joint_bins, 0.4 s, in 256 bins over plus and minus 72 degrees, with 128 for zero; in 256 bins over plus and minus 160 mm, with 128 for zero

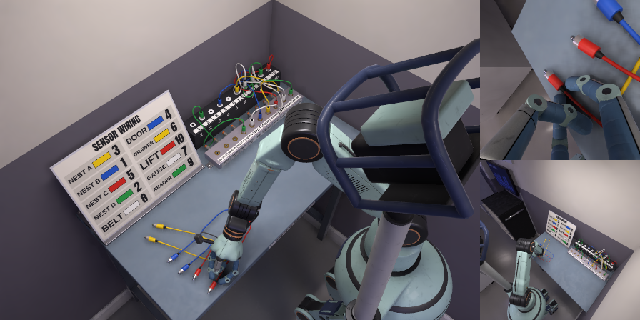R joints -33 37 121 88 34 25, 283 386 20, -16 63 -76, 18 -74 -65, 26, tips 0 28 102, 15 8 147, -15 8 147. Torso joints 287. Base. Camera -89 673 1240, 41 -43 -80, -72 -70 0

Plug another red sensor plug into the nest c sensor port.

128 130 127 130 128 126 52 128 128 128 130 130 128 127 131 129 128 128 128 128
